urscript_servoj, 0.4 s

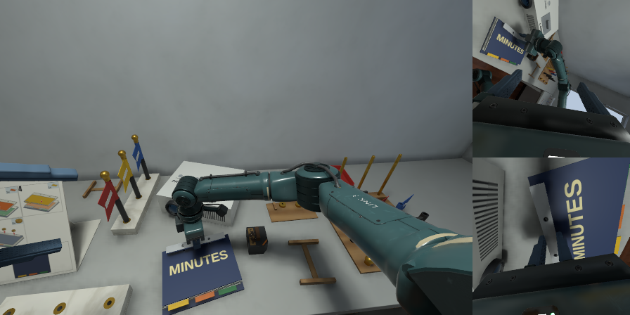R joints 69 17 -91 77 72 -78 -23, 490 -50 55, 1 1 -100, -100 8 -1, 21. L joints 106 80 -95 133 -60 39 67, 383 136 382, 32 -80 -50, 19 -47 86, 110. Torso joints 438. Base. Head -22 34. Camera 112 -33 605, 77 -31 -56, -37 -93 0
servoj([1.2095, 0.3006, -1.5841, 1.3478, 1.2513, -1.3699, -0.4082]) # right
rq_move(206) # right
servoj([1.8536, 1.3892, -1.6611, 2.3150, -1.0463, 0.6785, 1.1607]) # left
rq_move(1) # left
set_torso([0.438])
set_base([0.000, 0.000, 0.0000])
set_head([-0.3779, 0.5927])

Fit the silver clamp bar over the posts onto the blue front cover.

servoj([1.1980, 0.3111, -1.5893, 1.3599, 1.2407, -1.3600, -0.4025]) # right
rq_move(255) # right
servoj([1.8539, 1.3885, -1.6611, 2.3154, -1.0473, 0.6782, 1.1620]) # left
